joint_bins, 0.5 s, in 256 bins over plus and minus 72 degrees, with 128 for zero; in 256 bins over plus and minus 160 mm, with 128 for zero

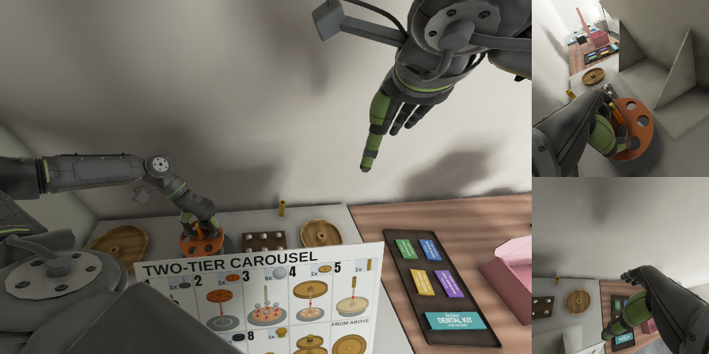R joints 115 14 -77 102 -99 102 -95, 426 22 443, 0 0 -100, 100 0 0, 96, tips 15 -12 123, 21 106 124, 4 106 125, -13 107 122, -28 104 102. L joints 54 92 -82 109 130 -58 -64, 269 340 114, -33 -16 -93, -42 91 -1, 11, tips 18 -29 107, 18 -64 108, 6 -45 62, -10 -43 56, -22 -41 51. Torso joints 467. Base. Camera 94 42 643, 63 34 -70, 48 -88 0

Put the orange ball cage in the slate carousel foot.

128 128 128 128 128 128 128 255 128 128 128 128 128 128 128 128 128 128 128 128 128 128 128 116 114 121 112 130 139 110 0 128 128 128 128 128 128 128 128 128 128 128 128 128 128 128 128 128 128 128
